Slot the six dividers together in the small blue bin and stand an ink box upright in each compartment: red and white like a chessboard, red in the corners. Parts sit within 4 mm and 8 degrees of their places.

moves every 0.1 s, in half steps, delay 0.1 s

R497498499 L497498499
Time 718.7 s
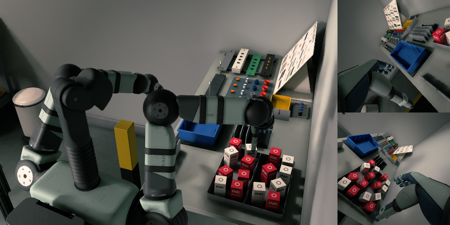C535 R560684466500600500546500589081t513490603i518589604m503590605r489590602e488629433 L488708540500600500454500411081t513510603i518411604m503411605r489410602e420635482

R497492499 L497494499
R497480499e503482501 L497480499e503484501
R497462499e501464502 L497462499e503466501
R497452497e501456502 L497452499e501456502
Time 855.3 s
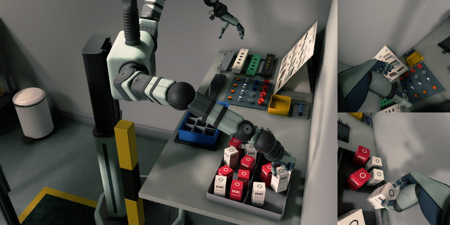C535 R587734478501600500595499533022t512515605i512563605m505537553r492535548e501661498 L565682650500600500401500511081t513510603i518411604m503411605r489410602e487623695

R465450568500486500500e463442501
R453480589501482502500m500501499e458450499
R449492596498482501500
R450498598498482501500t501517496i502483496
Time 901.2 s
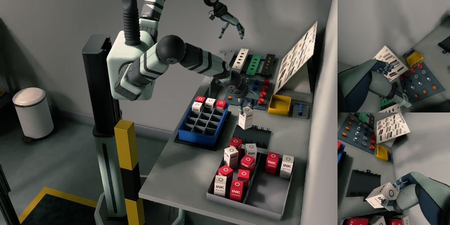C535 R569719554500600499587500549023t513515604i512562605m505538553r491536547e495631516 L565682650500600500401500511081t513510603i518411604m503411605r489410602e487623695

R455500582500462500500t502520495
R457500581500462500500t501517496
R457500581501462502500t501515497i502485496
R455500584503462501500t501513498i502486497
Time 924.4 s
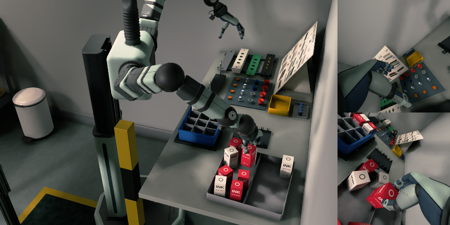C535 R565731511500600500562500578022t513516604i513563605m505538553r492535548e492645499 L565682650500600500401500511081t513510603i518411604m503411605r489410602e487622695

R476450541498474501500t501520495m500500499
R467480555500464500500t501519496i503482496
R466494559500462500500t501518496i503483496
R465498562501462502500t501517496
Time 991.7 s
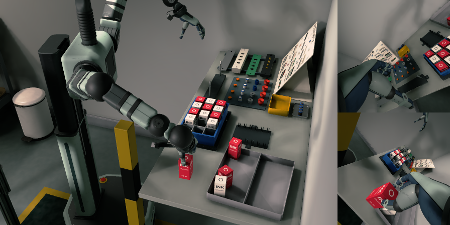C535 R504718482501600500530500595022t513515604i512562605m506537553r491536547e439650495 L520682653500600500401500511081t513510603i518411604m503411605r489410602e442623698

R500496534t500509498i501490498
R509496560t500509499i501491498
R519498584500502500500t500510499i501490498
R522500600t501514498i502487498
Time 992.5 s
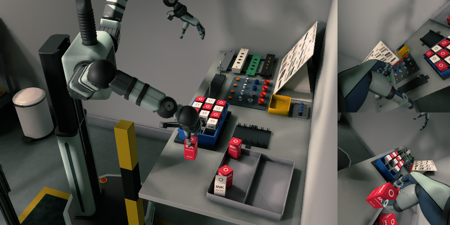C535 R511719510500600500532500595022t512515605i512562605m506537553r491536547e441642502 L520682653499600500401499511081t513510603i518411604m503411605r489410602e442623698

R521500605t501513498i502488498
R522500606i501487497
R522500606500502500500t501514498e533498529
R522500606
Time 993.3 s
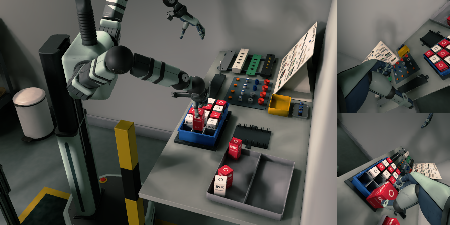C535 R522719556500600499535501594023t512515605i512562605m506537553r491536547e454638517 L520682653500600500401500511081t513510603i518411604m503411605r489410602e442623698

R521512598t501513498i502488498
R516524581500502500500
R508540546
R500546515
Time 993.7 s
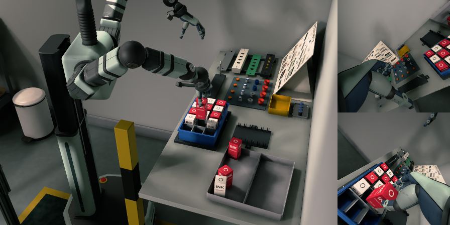C535 R528722576500600500536501593023t512515605i513562605m506537553r491536547e463640528 L520682654500600500401500511081t513510603i518411604m503411605r489410602e442623698

R497534499
R497516497t501512498i501488498
R497504499
hold
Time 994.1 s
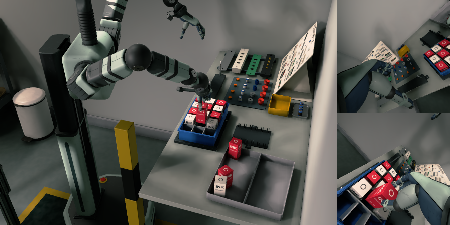C535 R528730578500600500537500593023t512515605i513562606m506537553r491536547e467643529 L520682653500600500401500511081t513510603i518411604m503411605r489410602e442623698

hold
R497498499t501511498i501489498
Ri501490498
Rt501510498
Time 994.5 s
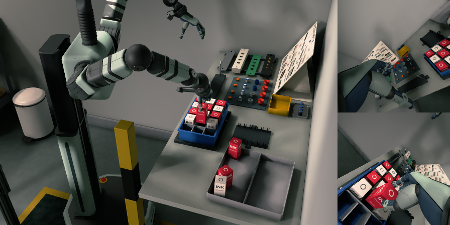C535 R528730578500600500536500593023t512515605i512562606m506537553r491536547e467644529 L520682654500600500401500511081t513510603i518411604m503411605r489410602e442623698

R497498497
R496498495t501512498i502489498
Rt501515497i502486497
Rt501517497i502484496
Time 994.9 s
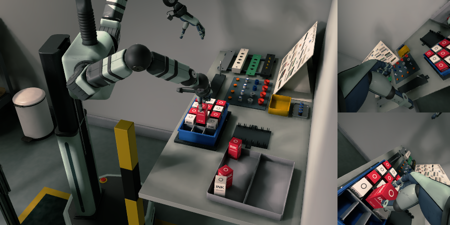C535 R528730578500600500537500593023t512515604i512562605m506537553r491536547e466644529 L520682654500600500401500511081t513510603i518411604m503411605r489410602e442623698

Rt502518497i502483496
Rt502519496
R496504499501502497500
R491510499504502494500t501517496i501484496
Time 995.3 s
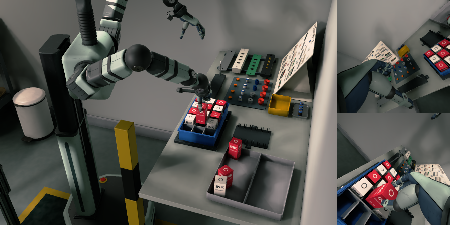C535 R528730578500600500537500593022t513515605i513562605m506537553r491536547e466644529 L520682654500600500401500511081t513510603i518411604m503411605r489410602e442623698

R491518497504502494500
R494526496t501515497i501485497
R497536497504500499500i502486497e515530489
R497546497506500498500t501514497e518542484
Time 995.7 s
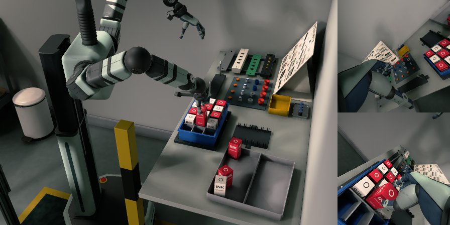C535 R527733577503600502538497593022t513515604i512562605m506537553r491536547e467645527 L520682654500600500401500511081t513510603i518411604m503411605r489410602e442623698

R496548495506500498500i502487497e515538489
R496538495504500499500t501513498e513532496
R497528499t501515497i502486497
R498522501501500497500t501517496i502484496
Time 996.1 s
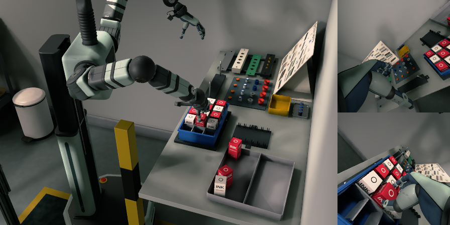C535 R527744576504600505538494592022t513515604i513562605m506537553r491536547e470653524 L520682653499600500401499511081t513510603i518411604m503411605r489410602e442623698

R498516501t501519496i502482496
Rt502520496
Ri502481495
Rt502519496i502482495
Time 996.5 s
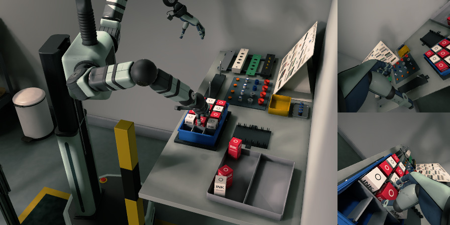C535 R527748576505600506538493592022t512515604i513562605m506537553r491536547e471655524 L520682654500600500401500511081t513510603i518411604m503411605r489410602e442623698

Rt502517497i502483496
Rt501516497i501484496
Ri501485497
R496498501t501515497
Ri502486497
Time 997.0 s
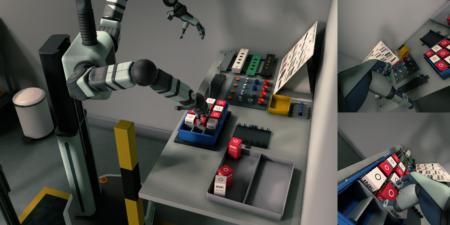C535 R527748576505600506538493592022t513515605i512562605m506537553r491536547e471655524 L520682654500600500401500511081t513510603i518411604m503411605r489410602e442623698

R498498501t501514497i502487497
Rt501513498
Ri502488498
Rt500510498i501490498
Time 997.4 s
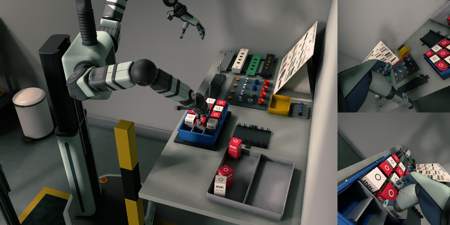C535 R527748577505600506538493592022t513515604i512562605m506537553r491536547e471655524 L520682653500600500401500511081t513510603i518411604m503411605r489410602e442623698

Rt500504500i500497500
Rt500499500i499500500
Ri500501500
Ri500501500
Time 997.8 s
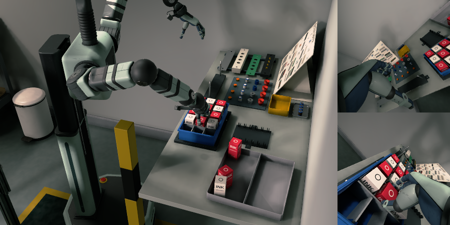C535 R527748577505600506538493592024t512514605i512563606m506537553r491536547e471655524 L520682654500600500401500511081t513510603i518411604m503411605r489410602e442623698

Rt500499500i500501500
Rt500498500i500502500
hold
Rt500499500
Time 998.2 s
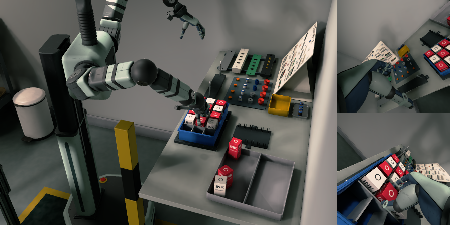C535 R527748577505600506538493592026t512512605i512564606m506537553r491536547e471655524 L520682654500600500401500511081t513510603i518411604m503411605r489410602e442623698

Ri500501500
R498496501
R498478501
R497460497i501501500
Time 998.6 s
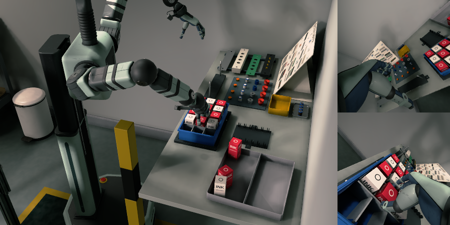C535 R527748577505600506538493592028t512511605i512566606m506537553r491536547e471655524 L520682654500600500401500511081t513510603i518411604m503411605r489410602e442623698

R501450485500504500500
R504452467498506501500t500501500m500499503r500499503
R510468440498512501500i500499500m500499506r500499504
R515486415499516503500m500499506r500499504
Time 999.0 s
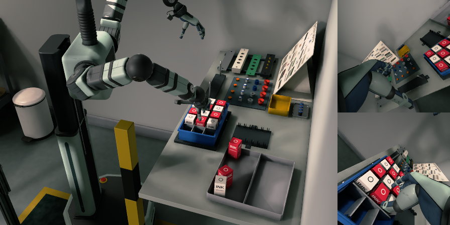C535 R528738573505600505540493592028t512511605i513567606m506537553r491536547e467649522 L520682654500600500401500511081t513510603i518411604m503411605r489410602e442623698

R519496403499518503500m500500505r500499505
R521500401499520503500m500500504r500499504
R519500402499520503500t500501500r500499504
R517500402498520501500
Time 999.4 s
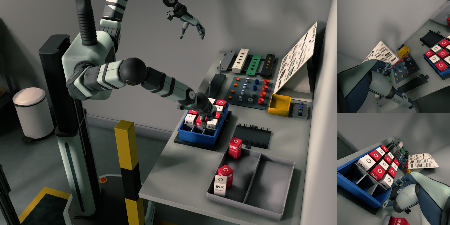C535 R532737554504600504552495585027t512512605i513566606m506536560r491534553e462650515 L520682653500600500401500511081t513510603i518411604m503411605r489410602e442623698

R517500404498518501500
R519500402499518503500
R519500403499520503500m500500501
R519498403498520501500
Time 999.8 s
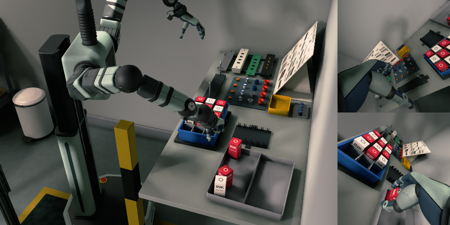C535 R535737532502600503563496577026t512513605i513566606m506536562r491534555e459653509 L520682653500600500401500511081t513510603i518411604m503411605r489410602e442623698

R519498402498520501500
R517500404499520503500
R517502408499518503500
R516506419498516501500
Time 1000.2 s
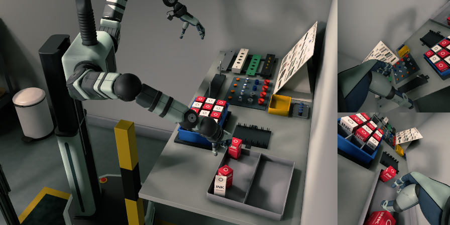C535 R539737511501600502574498567026t512513605i513566606m506536562r491534555e459659505 L520682653500600500401500511081t513510603i518411604m503411605r489410602e442623698

R511516444498512501500
R505522469498508501500
R501514489
R497504499
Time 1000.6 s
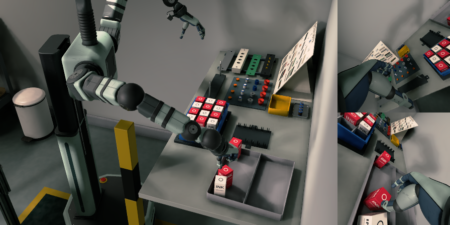C535 R542741497500600500580500560026t512513605i513566606m506536562r491534555e461666504 L520682653500600500401500511081t513510603i518411604m503411605r489410602e442623698

hold
hold
hold
hold
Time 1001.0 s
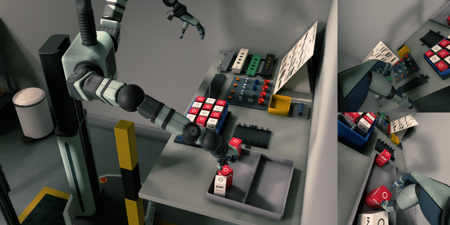C535 R542742497500600500580500560026t512513605i513566606m506536562r491534555e461667504 L520682653500600500401500511081t513510603i518411604m503411605r489410602e442623698

R499498503
hold
R499496503
hold
R497498503
hold
R498506501t500497500i500503500
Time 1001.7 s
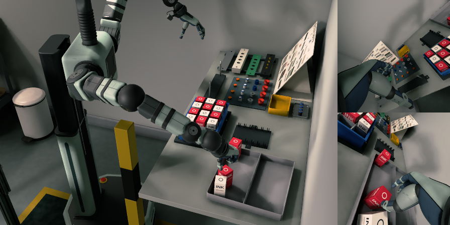C535 R542741497500600500580500560026t512513605i513566606m506536562r491534555e461667504 L520682653500600500401500511081t513510603i518411604m503411605r489410602e442623698

R497520499500502500500
R497530499
R496530501500502500500
R497522503
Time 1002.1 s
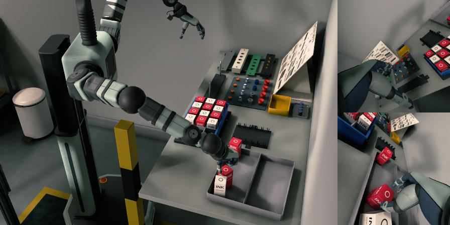C535 R542745497500600500581500559029t512510605i513568606m506536562r491534555e462670504 L520682653500600500401500511081t513510603i518411604m503411605r489410602e442623698

hold
hold
hold
Rt500504500i500497500
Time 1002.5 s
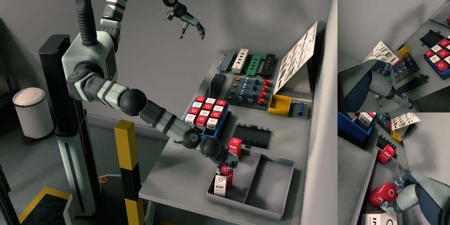C535 R542748497500600500581500559030t512510605i513568606m506536562r491534555e462671504 L520682653500600500401500511081t513510603i518411604m503411605r489410602e442623698

Rt500506500i500495500
hold
Rt500505500i500495500
Rt501507499i501492499
Rt502523494i503477493m500500498r500500498
Rt504536486i505465485m500500497
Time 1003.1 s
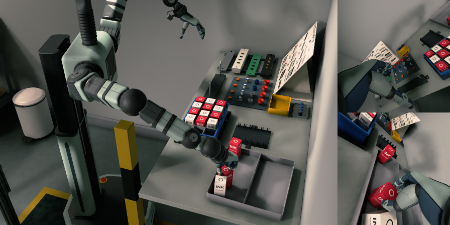C535 R542748497500600500581500559023t512514605i513564606m506536562r491534555e462671504 L520682653500600500401500511081t513510603i518411604m503411605r489410602e442623698

Rt503534488i504467487r500500497
Rt503532488i504469488m500500497
Rt503529491i503472491m500500497r500500498
Rt502523493i502477493r500500498
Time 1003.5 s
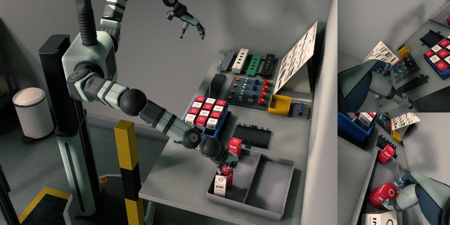C535 R542748497500600500581500559020t512516604i514562605m506536559r491534553e462671504 L520682653500600500401500511081t513510603i518411604m503411605r489410602e442623698

R498498501t502518496i503483496m500500497r500500498
Rt501513498i502487498r500500498
Rt500510498i501490498m500500497r500501498
R497486503t500507499i501492499r500501498
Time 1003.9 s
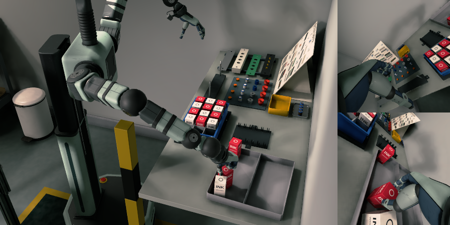C535 R542748497500600500581500559021t513516604i513563605m506536556r491534551e462672504 L520682653500600500401500511081t513510603i518411604m503411605r489410602e442623698

R497464503t500507499i500493499m500501499
R499434503t500511498i501489498m500501499r500501499
R497410503t501517497i502484497
R494396506t501520495i502481495r500501499
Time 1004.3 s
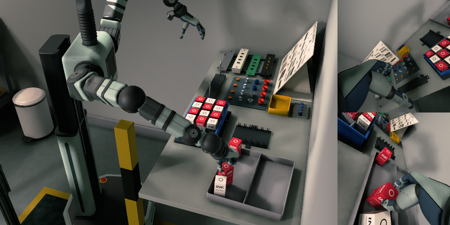C535 R542744497500600500581500559023t512515605i512563605m506537554r491535548e461667504 L520682653500600500401499511081t513510603i518411604m503411605r489410602e442623698

R493392511500502500500t502520495
R485412532500512500500i502481495r500501499e470434505
R470448564498526501500t502519496m500501499e454426502
R457478587498534501500t501517496i503483496e451430505
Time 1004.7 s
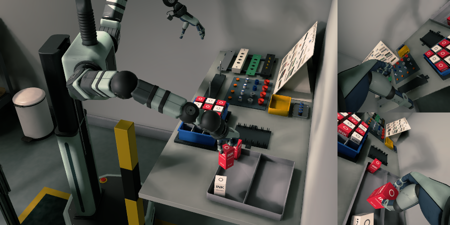C535 R542723498501600500582499557022t512516604i512562605m506537554r491536548e455653505 L520682653500600500401500511081t513510603i518411604m503411605r489410602e442623698

R453492595498536501500
R453500597500538500500t500515497i502485497
R453502597500538500500
R455502596500538500500
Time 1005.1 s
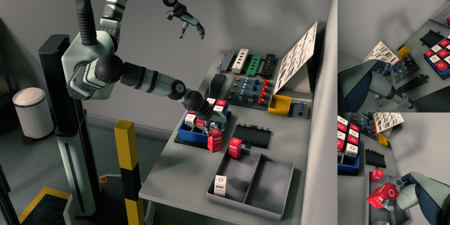C535 R533719519500600500595500531022t512516604i512563605m506538553r491536547e445639507 L520682653500600500401500511081t513510603i518411604m503411605r489410602e442623698

R457500596500536500500
R455500596500536500500t501514497i502486497
R455502596500538500500
R455502596500538500500
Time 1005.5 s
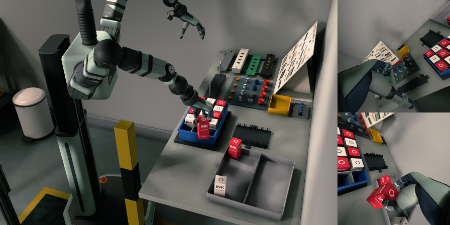C535 R524719540500600500600500504022t512515604i512563605m506538553r491536547e445631516 L520682653500600500401499511081t513510603i518411604m503411605r489410602e442623698

R455502596500538500500t501515497i502485497
R457506594500538500500t501517496i502483496
R459514589501536502500t502518496i502482496e530492612
R468528569501528502500e533508590
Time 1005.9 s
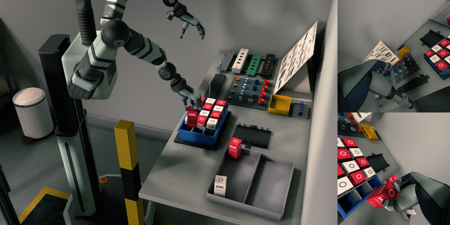C535 R515720561501600500597499476022t512515604i513563605m506538553r491536547e450623538 L520682654500600500401500511081t513510603i518411604m503411605r489410602e442622698

R482546535502516499500e537522555
R494546508e533526525
R499532496e523520507
R499514496t501517497i502483496
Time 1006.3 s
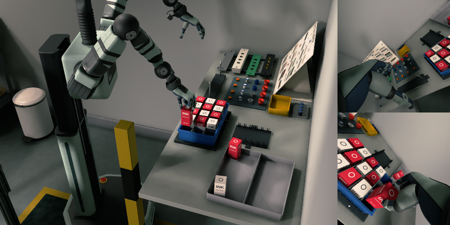C535 R511728571500600500593500463022t512516604i513562605m506538553r491536547e457626552 L520682654500600500401500511081t513510603i518411604m503411605r489410602e442623698

hold
R496498499
Rt501516497i502484497
Rt501515497i502485497
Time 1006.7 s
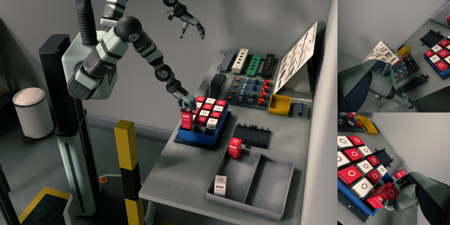C535 R511730571500600500593500463022t512515605i512562605m506538553r491536547e459628552 L520682654500600500401500511081t513510603i518411604m503411605r489410602e442623698

Ri502486497
Rt501514497
R499500496t501513497i501487497
R496500495
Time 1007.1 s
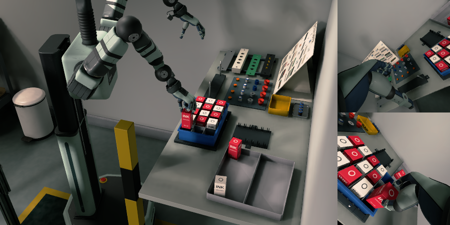C535 R511730570500600500593500463023t512515605i513563605m506538553r491536547e459628552 L520682654500600500401500511081t513510603i518411604m503411605r489410602e442623698

Rt501515497i501486497
R497498499t501519496i502483496
Rt502520495i503481495
hold
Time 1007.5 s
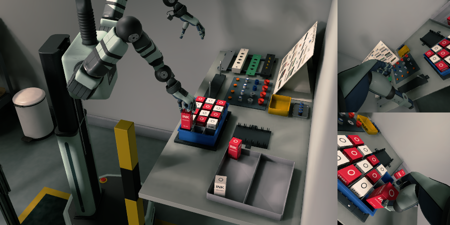C535 R511731570500600500593500463023t512515604i512562605m506538553r491536547e459628551 L520682654500600500401500511081t513510603i518411604m503411605r489410602e442623698

R498502501499502498500t502520496
R499506503501504497500
R497508503
R498510501501502497500t502518496i501482496
